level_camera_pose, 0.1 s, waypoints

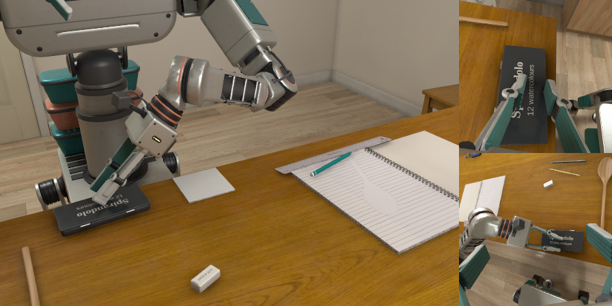R -315 158 684, 65 73 -22, -62 34 -71, 144. L -251 439 692, -65 71 -25, -36 0 93, 31. Camera 480, -1 47 88, 100 2 0
R421539421565573478438534429144 L437610423435571475464500593031

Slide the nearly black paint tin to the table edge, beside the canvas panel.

R421540421565573478438534429144 L438602423435571475464500593071
